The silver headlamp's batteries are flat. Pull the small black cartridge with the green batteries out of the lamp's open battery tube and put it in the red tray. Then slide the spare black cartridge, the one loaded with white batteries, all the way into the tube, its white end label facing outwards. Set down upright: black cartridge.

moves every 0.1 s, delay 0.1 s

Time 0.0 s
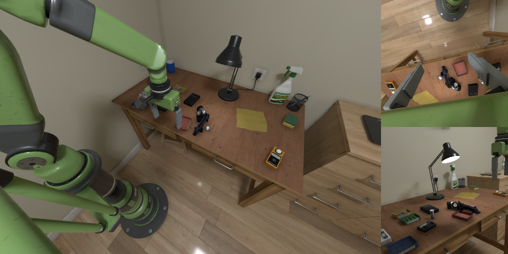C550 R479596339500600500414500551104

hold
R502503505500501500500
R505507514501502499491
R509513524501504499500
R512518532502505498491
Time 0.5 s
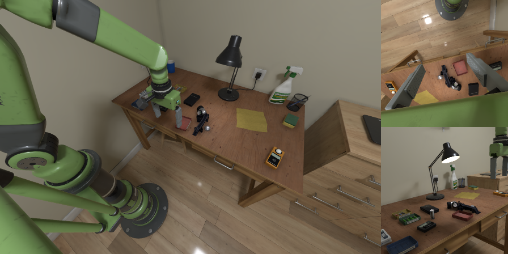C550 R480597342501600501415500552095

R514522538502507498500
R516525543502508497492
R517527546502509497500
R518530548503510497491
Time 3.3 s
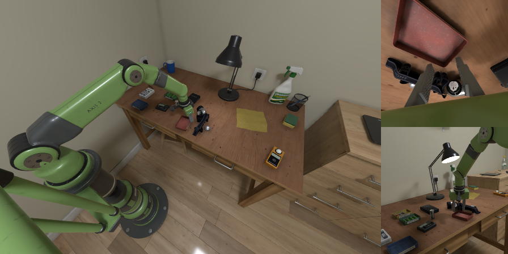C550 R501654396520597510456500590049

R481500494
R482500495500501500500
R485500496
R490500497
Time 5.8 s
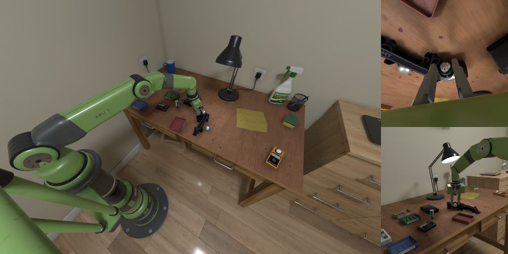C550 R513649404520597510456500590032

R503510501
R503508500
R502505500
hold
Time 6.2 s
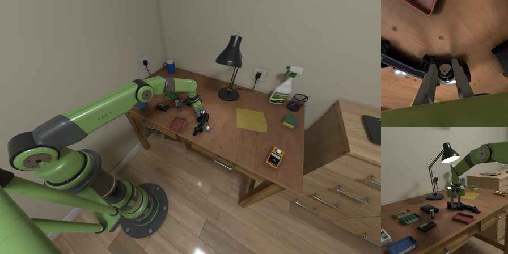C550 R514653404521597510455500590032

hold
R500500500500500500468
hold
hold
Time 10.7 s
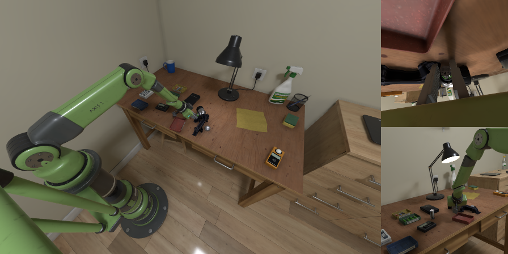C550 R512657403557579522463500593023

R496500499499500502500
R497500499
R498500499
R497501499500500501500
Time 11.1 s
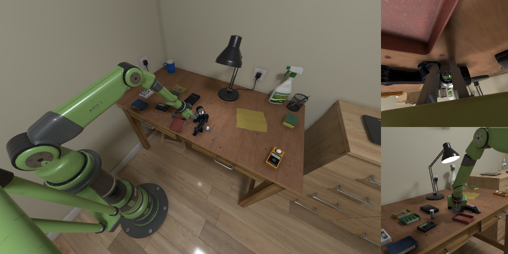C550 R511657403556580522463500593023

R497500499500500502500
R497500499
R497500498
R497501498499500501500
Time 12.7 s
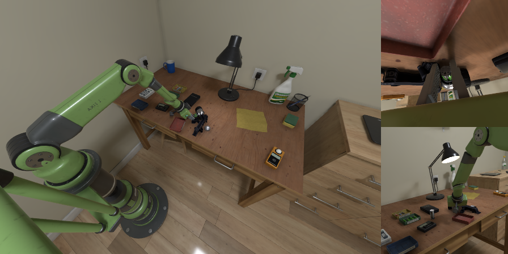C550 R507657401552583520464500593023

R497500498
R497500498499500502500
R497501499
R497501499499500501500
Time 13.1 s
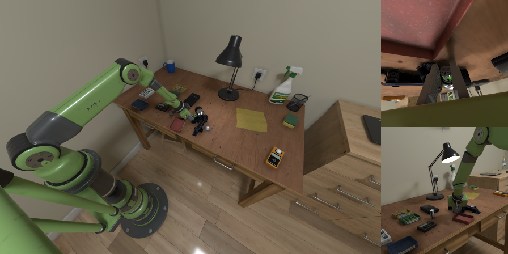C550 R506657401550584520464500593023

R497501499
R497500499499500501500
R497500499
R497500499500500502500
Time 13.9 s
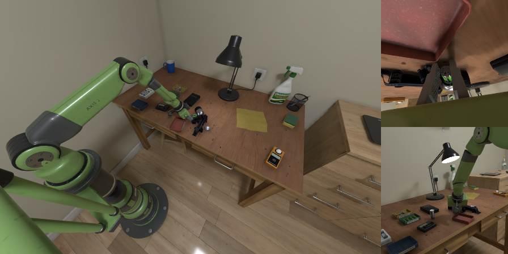C550 R504657400548586519464500593023

R497500499499500501500
R497500499500500501500
R497500499500500501500
R498500499500500501500
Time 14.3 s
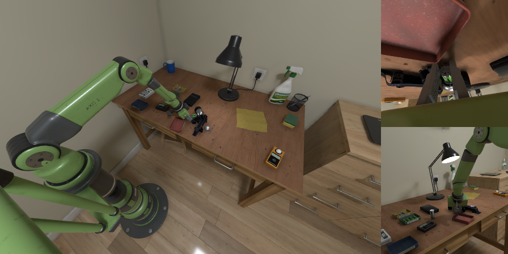C550 R503657400547587518464500593023

hold
hold
hold
R499501499
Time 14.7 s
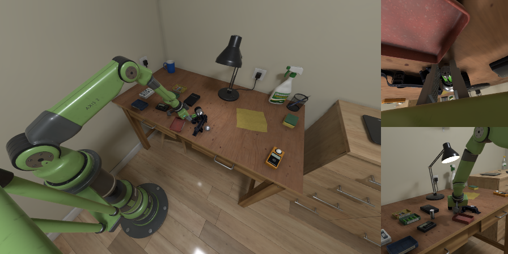C550 R502657400546587518463500593023

R498501499
R497501499
R497501499
R497501499
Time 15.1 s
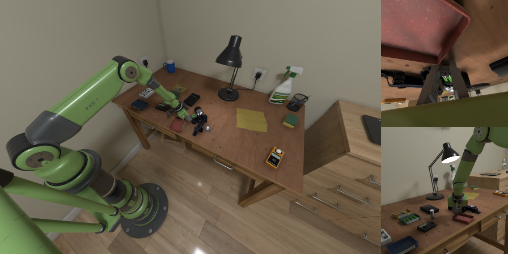C550 R502658399546587518464500593023

hold
R497500499
R498500499
R497500499
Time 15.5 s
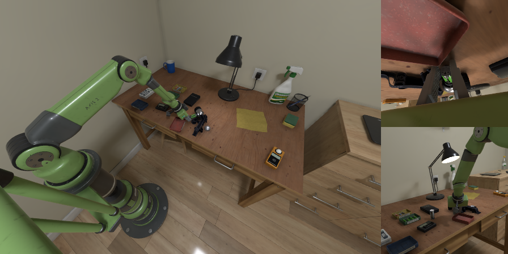C550 R501658399546587518464500593023

R498501499
R497501499
hold
R498500499
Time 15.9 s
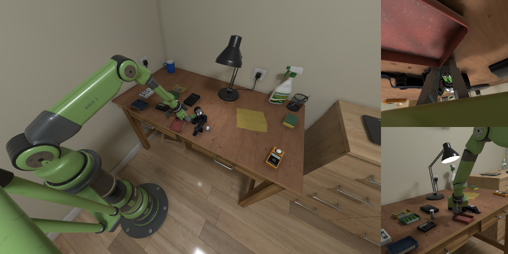C550 R500658399546587518463500593023

hold
hold
hold
R500499500499500502500
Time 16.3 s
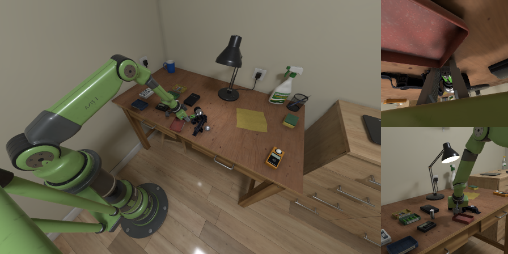C550 R499658398546587518463500593023

R500498500498500504500
R500498499498500505500
R500498500498500505500
R499498500498500505500
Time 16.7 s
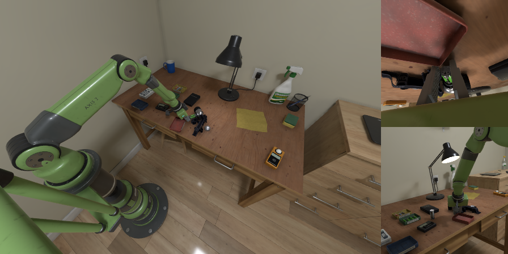C550 R499657398542589516464500593023

R499497500498500505500
R499497499499500507500
R499496500500500508500
R499496500501501510500
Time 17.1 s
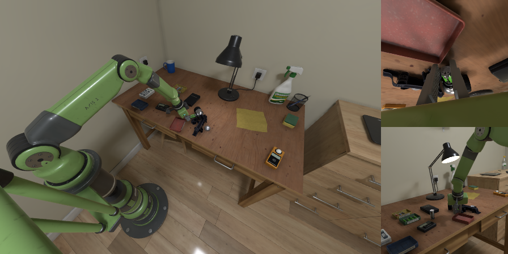C550 R499656398535593514464499593023

R498496501501501510500
R499495501502501513500
R498495501503501515500
R498494501504501517500
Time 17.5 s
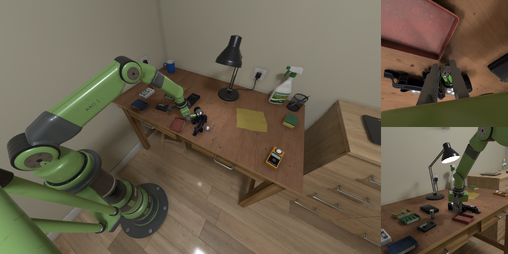C550 R498655398521597515466493594023

R498494501504502516500
R499494502504502515500
R499495502503503514500
R499495502504503513500
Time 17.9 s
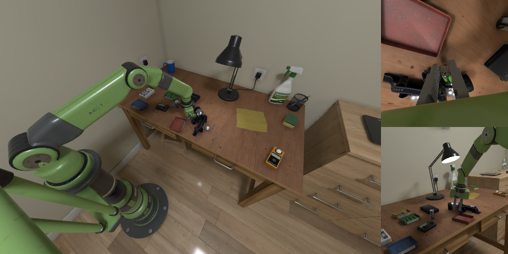C550 R498652399501598520471481594023

R499495502504504513500
R499496501504504513500
R499496501504505512500
R500497501504505511500
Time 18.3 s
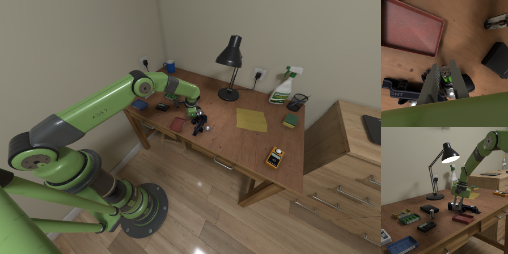C550 R497651400486596525479473594023

R500497502504505510500
R500498502504505509500
R500497501505505509500
R500498501505506509500
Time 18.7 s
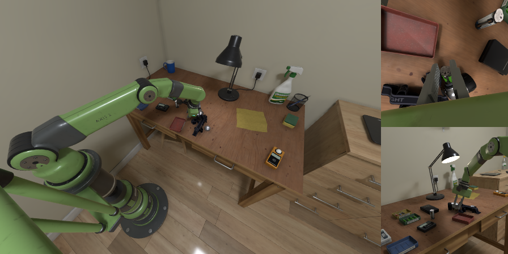C550 R497649400476592531489465593023

R500497501504506510500
R500498502504506510500
R500497502503505509500
R500497501503504504500
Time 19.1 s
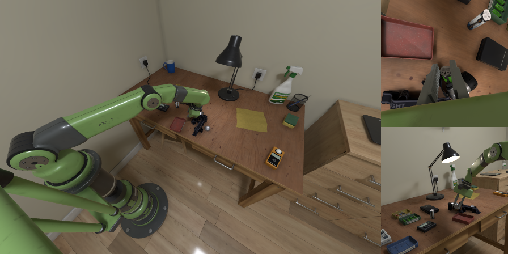C550 R497648401467586538501460591023

R500496500502502500500
R499496500502500497500
R499496500501500496500
R500495500501500496500
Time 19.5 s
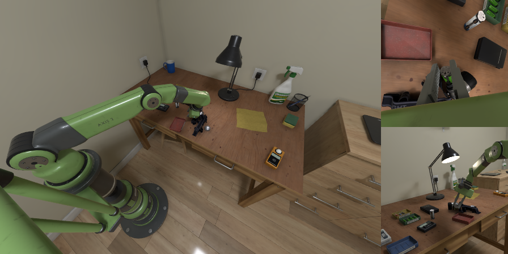C550 R497647401468585542503457590023

R501495500501500496500
R502495500502500496500
R502496501502500496500
R502496501502500496500
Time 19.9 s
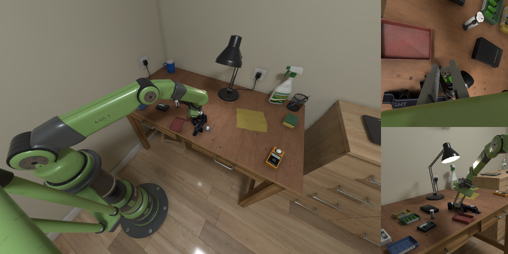C550 R497645401472586543501455589023

R503496501501500496500
R502497501501500496500
R502497501501500496500
R500497500
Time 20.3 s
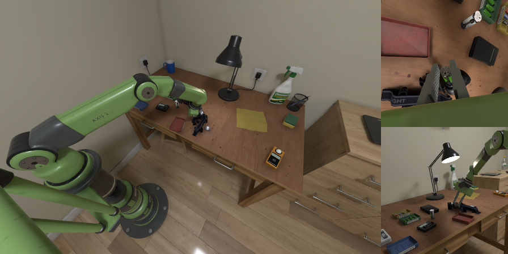C550 R498644401477586545499454589023

R499496499
R498495499
R497494499
R496492498
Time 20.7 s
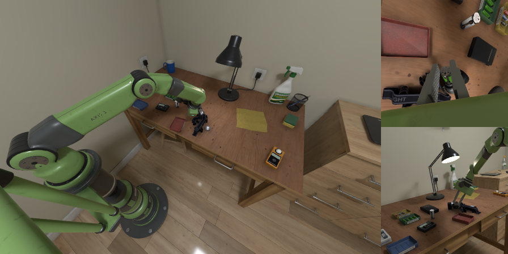C550 R498643401478586545498453588023

R495491498
hold
R498497500
hold
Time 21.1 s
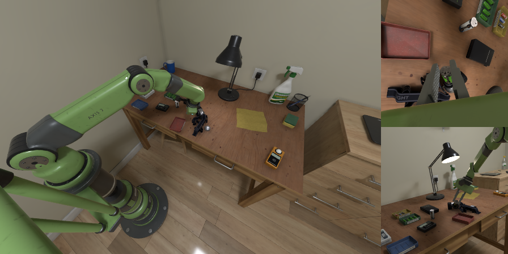C550 R497640401478587545498453588023

hold
hold
R494493496499501505500
R487486493498503510500
R483482489497504515500
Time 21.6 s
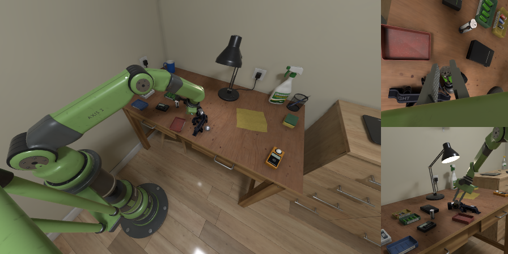C550 R495639400475586545500454589023

R481484488496505519500
R482487486496506521500
R482490486496506521500
R483492485496506520500
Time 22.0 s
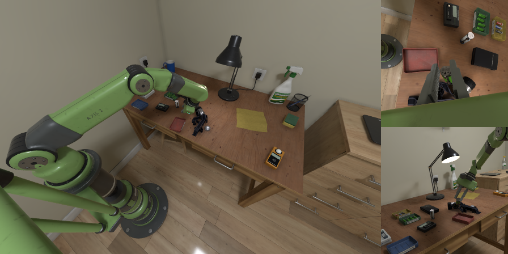C550 R488633395459580543517460590023

R483494485495505520500
R484496485495505520500
R486499485496506521500
R487502486496506521500
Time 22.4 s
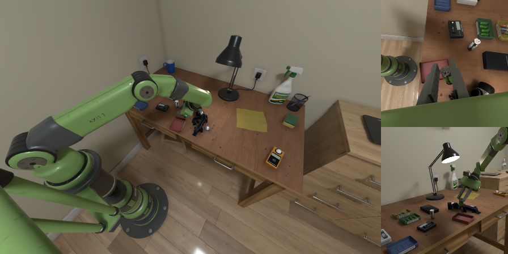C550 R482631390442570542532472591023

R488504487496506521500
R490507489495506521500
R491510491495506520500
R493513494496505518500
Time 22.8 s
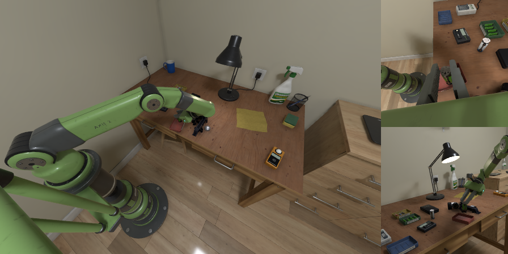C550 R479632386430557544544486589023

R495515496497504515500
R498511498498502510500
R499505499
R500501500
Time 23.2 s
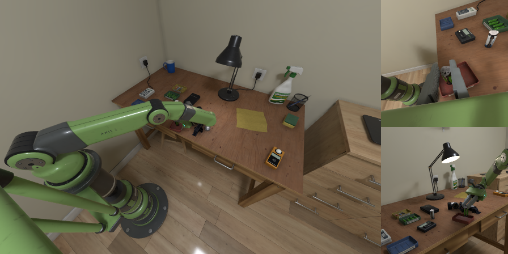C550 R477637384422544545550500587023

hold
hold
R500504500
R500508500
R500510500
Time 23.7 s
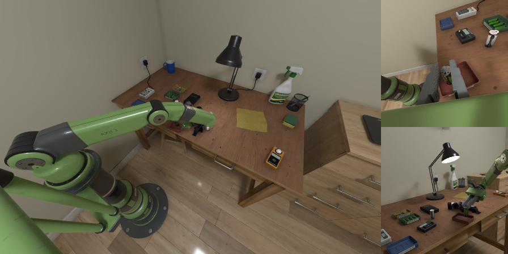C550 R477637384422544545550500587023

R500509500
R500508500
R500507500500501500500
R501505500
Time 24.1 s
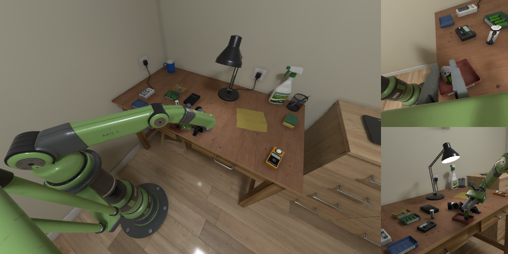C550 R476641384422544545550500587023

R501504500500500500517
hold
hold
hold
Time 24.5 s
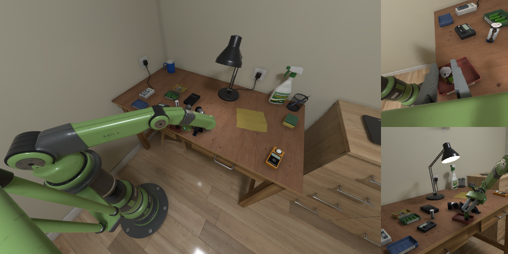C550 R477642384422544545550500586027

hold
hold
R499491504
R499482511500501500500
R499477525499506499500
